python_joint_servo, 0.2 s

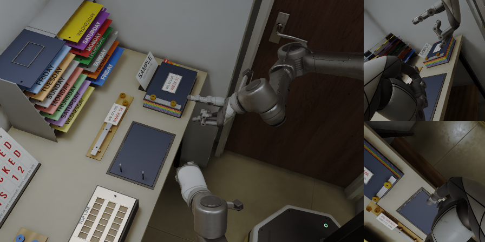R joints 43 39 -54 125 20 -96 -107, 653 -147 200, 98 0 -21, -21 0 -98, 74, tips 9 -10 133, 17 112 134, 7 47 80, -11 44 72. L joints 81 62 -109 106 -12 0 98, 618 94 156, 13 -23 -96, -49 83 -27, 0, tips 25 -65 95, 24 -60 109, 6 -43 69, -11 -41 63. Torso joints 776. Base. Camera 616 556 1128, 6 -57 -82, -98 -21 8
right.servo_j([0.745, 0.678, -0.945, 2.185, 0.344, -1.671, -1.872])
right.gripper.move(0.074)
right.move_thumb(0.009, -0.010, 0.133)
right.move_index(0.017, 0.112, 0.134)
right.move_middle(0.007, 0.047, 0.080)
right.move_ring(-0.011, 0.044, 0.072)
left.servo_j([1.416, 1.081, -1.900, 1.845, -0.216, -0.006, 1.711])
left.gripper.move(0.000)
left.move_thumb(0.025, -0.065, 0.095)
left.move_index(0.024, -0.060, 0.109)
left.move_middle(0.006, -0.043, 0.069)
left.move_ring(-0.011, -0.041, 0.063)
torso.move(0.776)
base.move(0.000, 0.000, 0.000)

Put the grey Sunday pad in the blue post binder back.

right.servo_j([0.745, 0.679, -0.945, 2.187, 0.343, -1.672, -1.871])
right.move_ring(-0.010, 0.043, 0.072)
left.servo_j([1.416, 1.082, -1.900, 1.847, -0.216, -0.007, 1.711])
left.move_thumb(0.024, -0.064, 0.103)
left.move_index(0.023, -0.051, 0.075)
base.move(0.047, 0.027, -0.023)
